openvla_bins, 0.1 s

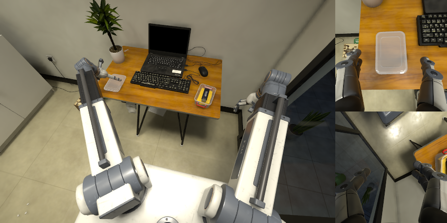R 404 16 743, 1 55 83, -74 -56 38, 95, tips 0 -56 146, 12 56 147, -12 56 146. L -394 -232 981, 12 -1 99, 96 27 -11, 126, tips 0 76 145, 12 -73 147, -12 -75 147. Camera 791, 0 -55 -84

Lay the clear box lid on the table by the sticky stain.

128 128 128 128 128 128 192 128 128 128 128 128 128 128 128 128 126 131 114 128 128 128 255 128 128 128 128 128 128 128 128 128
